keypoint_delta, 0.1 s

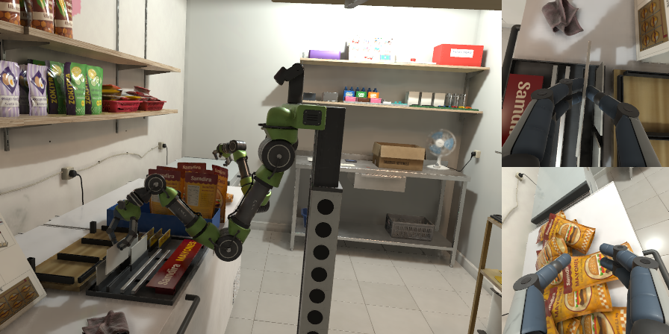R -155 373 2340, -16 63 76, 89 42 -17, 42, tips 0 -30 146, 12 29 147, -12 29 147. L -405 497 1237, -8 82 -57, -99 0 13, 0, tips 0 7 144, 12 -8 146, -12 -8 146. Base. Camera 1477, 1 17 99, 100 -6 0

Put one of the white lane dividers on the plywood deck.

R500500500496498501504502499t500500500i500500500m500500500 L489451494482501506481500501t500481488i500516493m500516492 B500500500
